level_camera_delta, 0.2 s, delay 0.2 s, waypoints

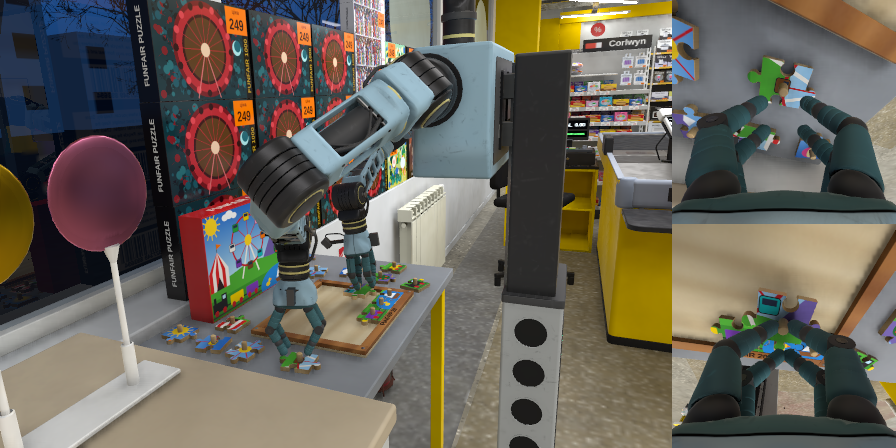R 52 450 1160, 14 99 -4, 23 0 97, 7, tips 19 -12 130, 19 11 131, -19 6 130, -19 -5 130. L -97 464 875, -1 99 -14, 100 0 -9, 32, tips 19 24 131, 19 -24 131, -19 -23 131, -19 24 131. Base. Camera 518, -1 25 97, 100 5 0

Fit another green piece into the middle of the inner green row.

R501501502500501501493t500507497i500489495m500490495r500511495 L501500501500502500501t500500500i500499500m500500500r500500500 B500500500
